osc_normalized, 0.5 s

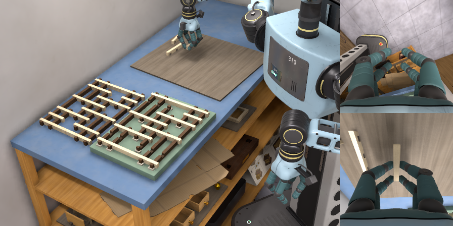R 145 -620 877, 0 -1 -100, -41 91 -1, 6, tips 18 -11 131, 19 12 131, -19 11 131, -19 -12 131. L 342 330 945, 1 -1 -100, 100 6 1, 20, tips 19 18 131, 19 -18 131, -19 -18 131, -19 18 131. Base. Camera 956 1053 1911, -31 -74 -60, -90 42 -6

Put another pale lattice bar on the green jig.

[0.568, 0.462, -0.001, -0.008, -0.003, 0.494, 1.00, 0.000, 0.000, 0.000, 0.000, 0.000, 0.000, 0.000, 0.000, 0.000, 0.000, 0.000, 0.000, 0.002, 0.002, -0.001, 0.000, 0.000, 0.000, 0.65, 0.000, 0.000, 0.000, 0.000, 0.000, 0.000, 0.000, 0.000, 0.000, 0.000, 0.000, 0.000, 0.000, 0.000, 0.000]
